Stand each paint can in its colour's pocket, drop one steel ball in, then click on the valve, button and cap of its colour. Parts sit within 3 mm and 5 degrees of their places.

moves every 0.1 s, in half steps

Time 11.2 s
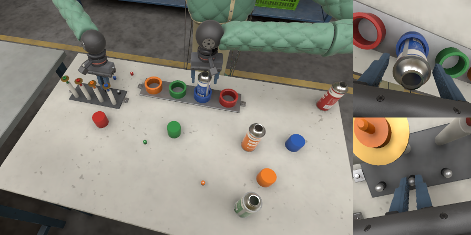C558 R416683404495597478403500523013e356606523 L522663395500600500400500508075e648603388

R525442501 L503428503
R550432499502500499500 L508408502500500500504e499452502
R578438496506500500500 L525410499
R600450492506498500500e510476410 L551428497
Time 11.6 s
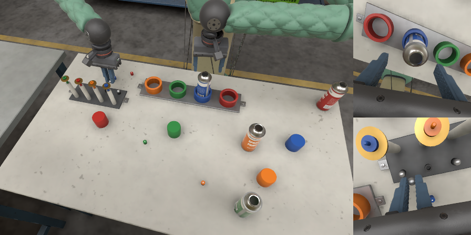C558 R427671403496598481403500523013e356604517 L526647394500600500400500508079e651594390

R610458491506498500500e513476400 L581452493
R617460491507500498500e519472391 L605468489
R614464494507500498500e523476392 L617486491
R614464494507500498500e531474386 L617494491
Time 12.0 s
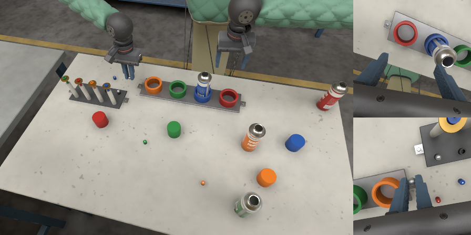C558 R450664401496599485403500523013e359598497 L546641392500600500400500508079e669591397

R614466494507500498500e536470385 L617502491
R612466493507500498500 L615506490
R610464493507500498500 L615508490
R614462492507500498500 L617504489e597518568
